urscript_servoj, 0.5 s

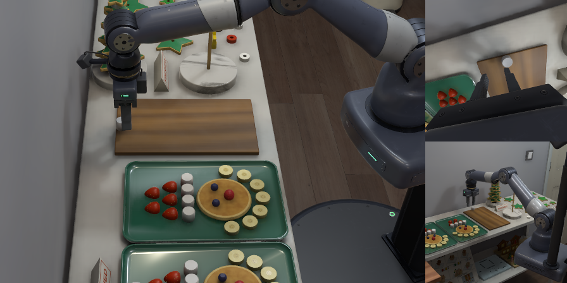R joints 11 65 34 0 81 4, 693 -119 70, -1 0 -100, -26 -97 0, 38. Torso joints 505. Base. Camera 987 1022 1081, -30 -68 -68, -93 36 5
servoj([0.1858, 1.1383, 0.6010, -0.0026, 1.4067, 0.0772])
rq_move(167)
set_torso([0.505])
set_base([0.000, 0.000, 0.0000])

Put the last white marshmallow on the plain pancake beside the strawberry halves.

servoj([0.2355, 1.1846, 0.5436, -0.0057, 1.4164, 0.0288])
